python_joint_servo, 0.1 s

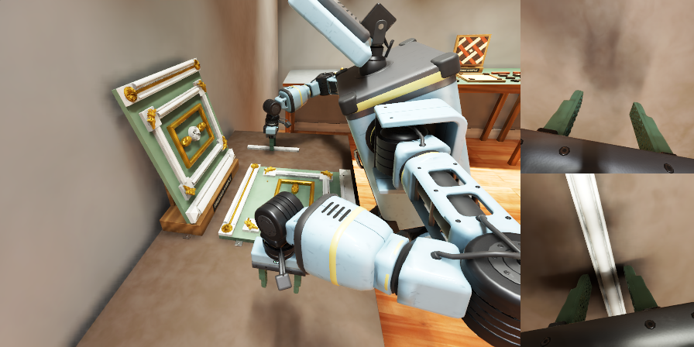R joints 95 66 -86 104 78 -78 -141, 463 -379 20, 0 0 -100, 0 100 0, 44. L joints 106 101 -92 132 -96 81 -59, 298 452 98, 0 0 -100, 100 -1 0, 63. Torso joints 420. Base. Camera 244 794 623, 21 -81 -54, -98 -22 -5
right.servo_j([1.661, 1.153, -1.507, 1.819, 1.366, -1.360, -2.456])
right.gripper.move(0.044)
left.servo_j([1.854, 1.769, -1.605, 2.308, -1.674, 1.412, -1.032])
left.gripper.move(0.063)
torso.move(0.420)
base.move(0.000, 0.000, 0.000)

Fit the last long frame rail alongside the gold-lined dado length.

right.servo_j([1.651, 1.150, -1.510, 1.813, 1.359, -1.349, -2.455])
